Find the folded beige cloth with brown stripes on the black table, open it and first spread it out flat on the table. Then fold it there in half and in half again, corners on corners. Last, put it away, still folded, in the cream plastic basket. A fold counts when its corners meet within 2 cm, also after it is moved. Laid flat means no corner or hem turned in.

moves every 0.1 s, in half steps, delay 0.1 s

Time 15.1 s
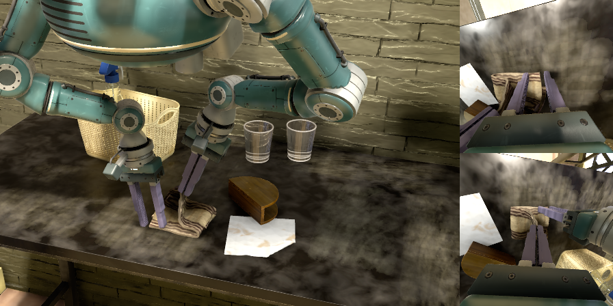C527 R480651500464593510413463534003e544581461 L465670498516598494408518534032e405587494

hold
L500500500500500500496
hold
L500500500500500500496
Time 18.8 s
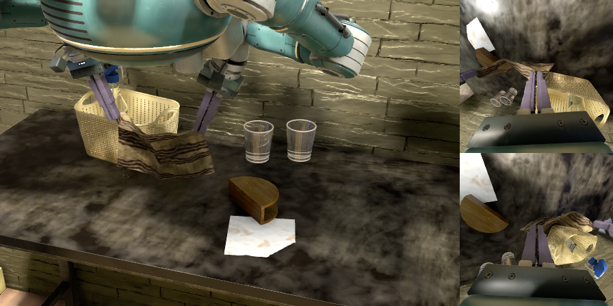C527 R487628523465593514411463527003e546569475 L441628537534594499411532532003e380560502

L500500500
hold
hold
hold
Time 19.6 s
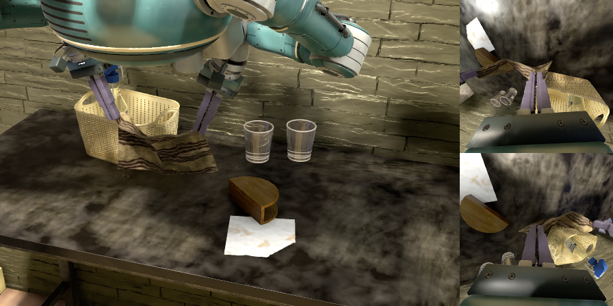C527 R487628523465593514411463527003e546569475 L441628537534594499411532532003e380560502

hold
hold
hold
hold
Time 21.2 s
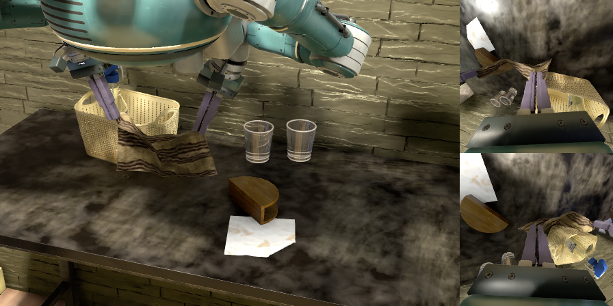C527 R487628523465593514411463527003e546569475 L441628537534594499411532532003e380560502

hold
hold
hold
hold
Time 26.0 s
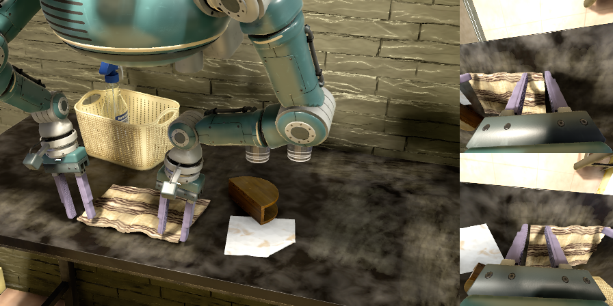C527 R475665484484598509406482529036e533589457 L428665500517598493406519530036e403568466

R503466496 L496466499e530486469
R502480498 L498478500e531496475
R502492500
hold
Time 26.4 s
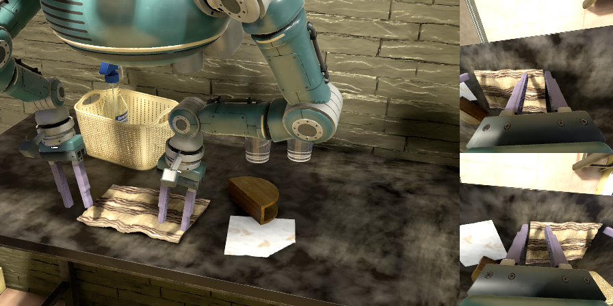C527 R476660484484598509406482529036e535588457 L427660499518598493406519530036e407566462

hold
hold
R498502500500506500500 L500502500500494500500
R498502502498512502500 L500502500498486500500
R500502502498522502500 L502502500496478499500e504502501
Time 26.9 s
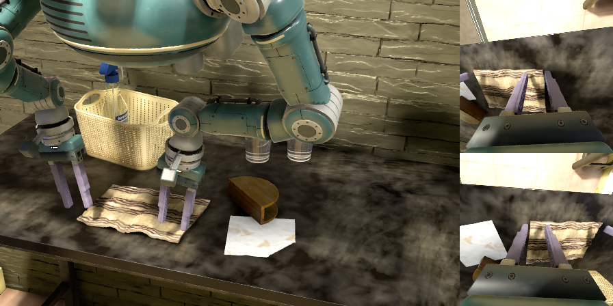C527 R476660484484598509407482533036e534589456 L427660499518598493405519525036e408566462

R500502502495528503500 L502502502496472501500e500500502
R500504502495534503500 L500502502496466501500
R500504502495536503500 L502504502494462501500e504502499
R500502502495538503500 L502504500494462501500e500502502
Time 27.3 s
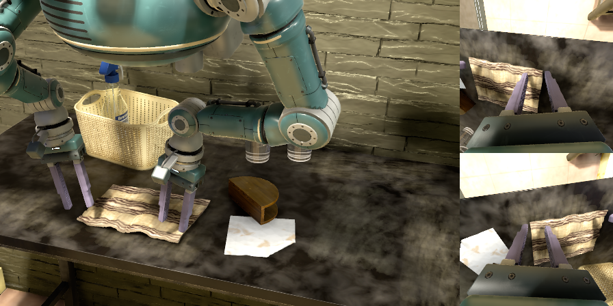C527 R476661484484598509416482551036e533590454 L427661500519598494402519506036e409566462

R500502502495538503500 L502504500494464501500e496500501
R500504502495538505500 L502502500494462501500e496498499
R500504502497538504500 L502502502494462501500
R499504504497538504500 L502502502496462501500e509502497
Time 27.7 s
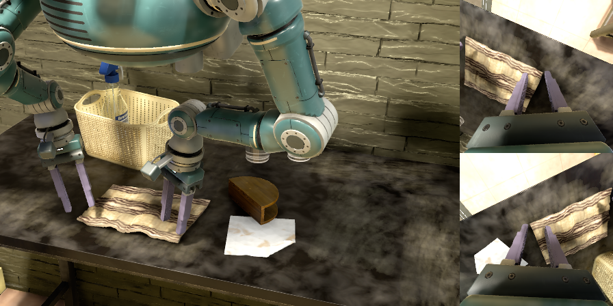C527 R476661485484598510436482575036e531592449 L428661500520598494405518475036e409566462

R497504504495536503500 L500504502496462501500e502500500
R499504504495536505500 L500504502494464501500e496498501
R500502502495538505500 L502504502494464501500e495500503
R500502502495538503500 L502504502496462501500e496500501
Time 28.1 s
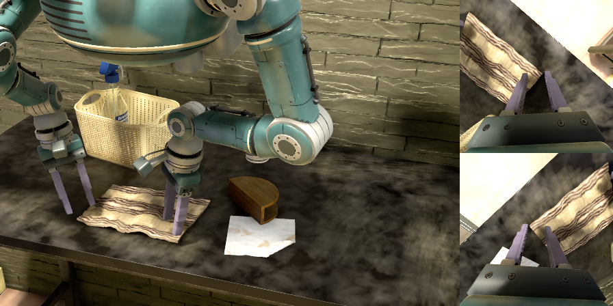C527 R475662486484598511458483589036e528593446 L428662500520598496415516451036e409566462

R500504502495538503500 L500504502496462501500e496498499
R497504504495536503500 L500502502494464499500e498500500
R500502502497536504500 L502502502494464499500e500500500
R500502502497536504500 L502504502494462501500e500500500
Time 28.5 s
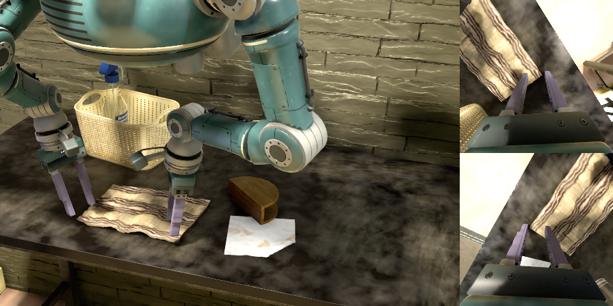C527 R475663486485598512481485597036e526594444 L428663501521598498428514431036e408566462

R500504502495538503500 L502504500494462501500e500498500
R499504504495538503500 L502504502496464501500e498498500
R499504504495536503500 L500502502496464501500e500500500
R500502502495534503500 L500502500494464501500
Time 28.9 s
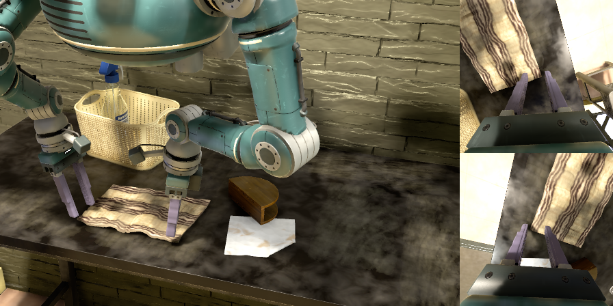C527 R475663487486598513511489599036e522595440 L428663501521598500452510413036e408566462

R500502502497532504500 L500502502494468501500e509502497
R500502502497524504500 L502502502496476499500e500500500
R500502502498516502500 L500502502498484500500
R500500500500508500500 Le498498500
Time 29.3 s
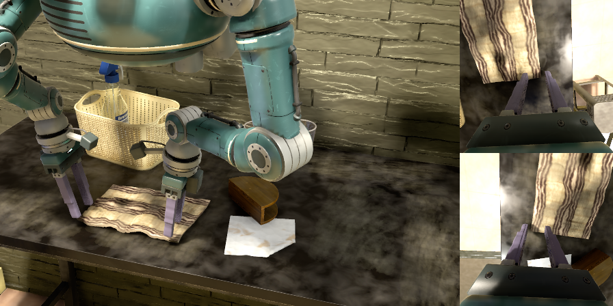C527 R475664487486598513528491596036e520595438 L428664501521598500468507406036e409567462

R500500500500504500500
L500500500500500500500
L502500500
hold
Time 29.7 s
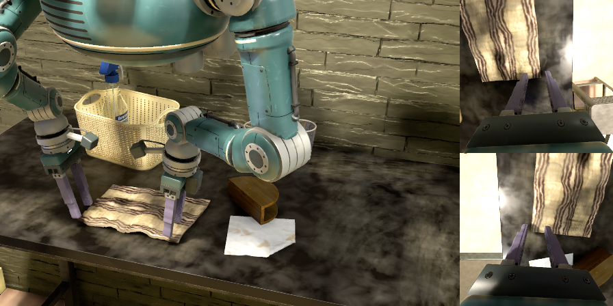C527 R475664487486598513530491595036e520595438 L428664501521598501470507405036e409567462

R500504500 L500504500
R500512500 L500512500
R500520500 L500520502
R500522500 L502522502
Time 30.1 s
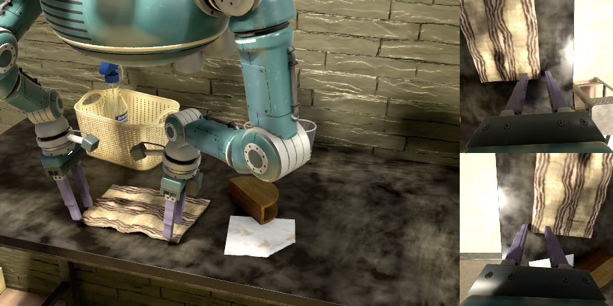C527 R475666487486598513530491595036e519595438 L428666501521598501470507405036e409568463

R500522500 L502522502
R500520500 L500520502
R500516500 L500516502
hold
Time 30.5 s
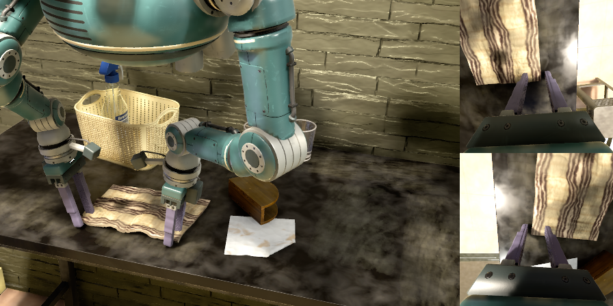C527 R475670487486598513530492595036e518595438 L428670502521598501470507405036e410570464

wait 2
R500500498500500500496 L500500500500500500496
hold
R500500500
hold
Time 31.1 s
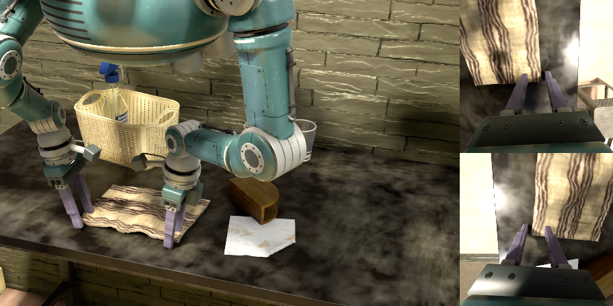C527 R475670487486598513530491595036e518596438 L428670502521598501470507405036e410571465

R500500500500500500496 L500500500500500500496
R500500500500500500496
R500500500500500500496 L500500498500500500496
R500500500500500500496
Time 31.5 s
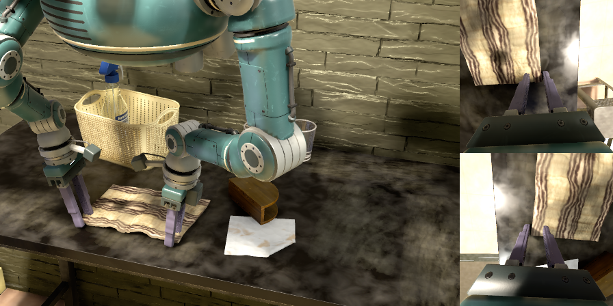C527 R475670487486598513530491595028e518596438 L428670502521598501470507405028e410571465

R500500500500500500496 L500500500500500500496
R500500500500500500496
R500500500500500500496 L500500500500500500496
R500500500500500500496
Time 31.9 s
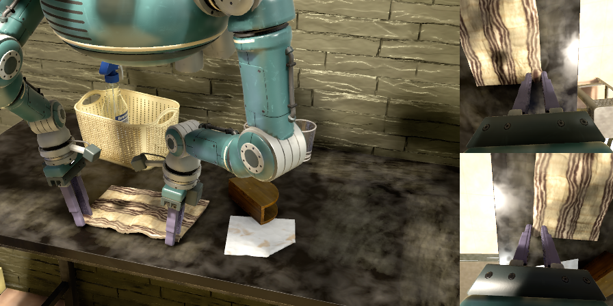C527 R475670487486598513530491595018e518596438 L428670502521598501470507405017e410571464

R500500500500500500496 L500500500500500500496
R500500500500500500496
R500500500500500500496 L500500500500500500497
hold
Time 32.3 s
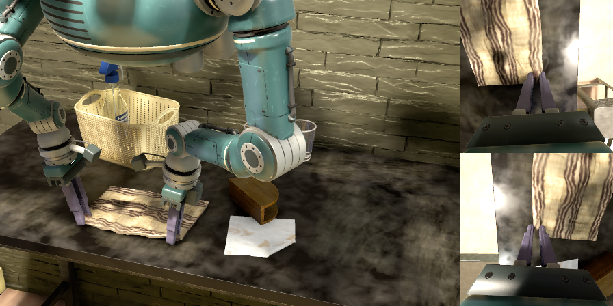C527 R475670487486598513530491595012e518596439 L428670502521598501470507405012e410571464

R500500500500500500497 L500500500500500500497
hold
R500500500500500500497
hold
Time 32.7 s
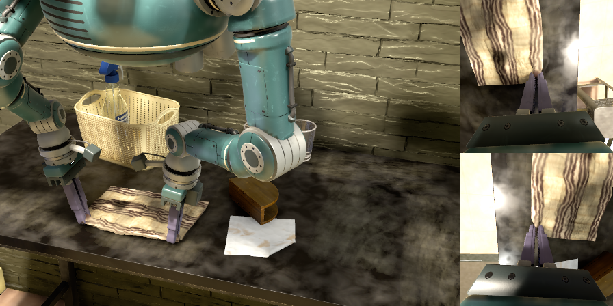C527 R475670487486598513530491595005e518596438 L428670502521598501470507405005e410571464

hold
hold
hold
R500500500500500500506
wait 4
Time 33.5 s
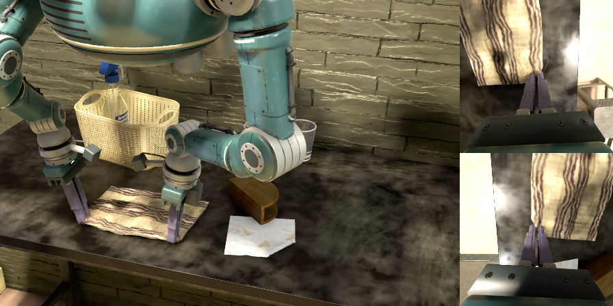C527 R475670487486598513530491595005e518596438 L428670502521598501470507405005e410571464

hold
R503486507e510500510 L503486509500500502500
R509470518498500502500e515500517 L507472518498500502500
R516460535493500503500 L512462535495500503500
R521462551489500502500 L515462550493500505500
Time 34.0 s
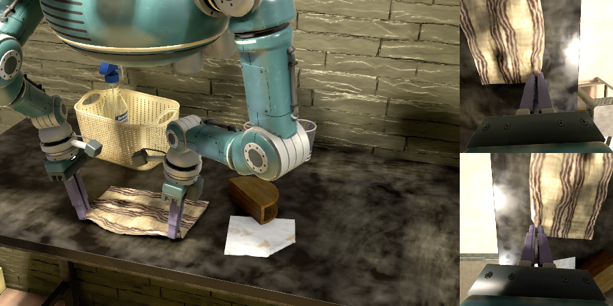C527 R476667489486598513530492595005e520595440 L429668504520598500470506405005e410571464

R525470563487498504500 L519468562491500506500
R530480568483498505500 L524480569488500508500
R530494568483500505500 L524494569488500510497
R528502568483500505500 L524502569490500510500
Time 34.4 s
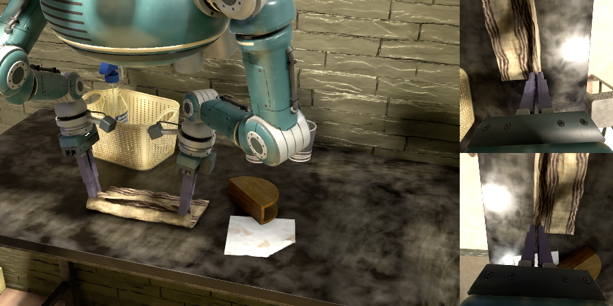C527 R482661502482598502530503595005e520593456 L434661517515599493470498405005e411581474

R526510561485500503500 L521510563492500511500
R525514555487500504500 L518514556492500509506
R521516542489502504500 L514516545494500509500
R515514529491502503500 L510514532496500509506
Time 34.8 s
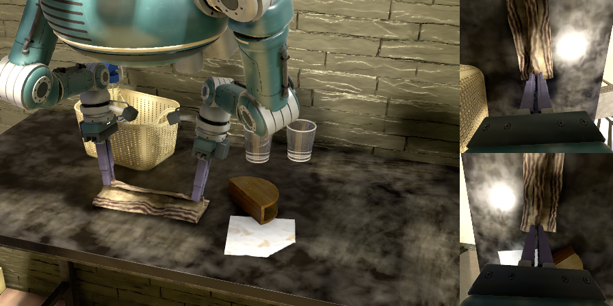C527 R487663514479597492529514595005e517588471 L438663530508599487470490405004e416590488

R510510514 L505508515
R503504505
hold
hold
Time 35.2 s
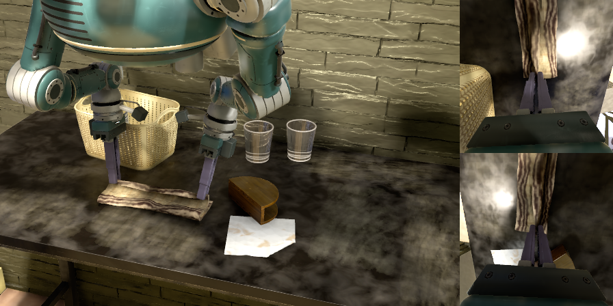C527 R488665517478597489530517594004e515586474 L439665533505599486470488405004e417592491

hold
L500500500
Le493498505
hold
hold
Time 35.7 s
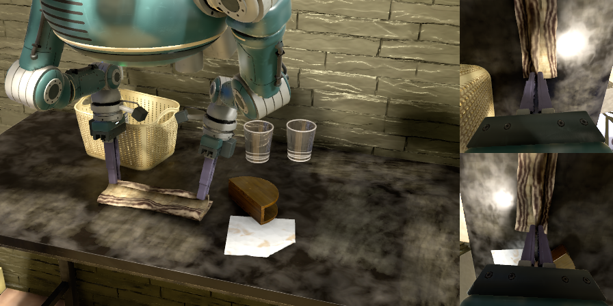C527 R488665517478597489530517594004e515586474 L439665533505599486470488405004e416591491

hold
R507500497 L508500501
R513500496 L514500501
L514500501
R506500499
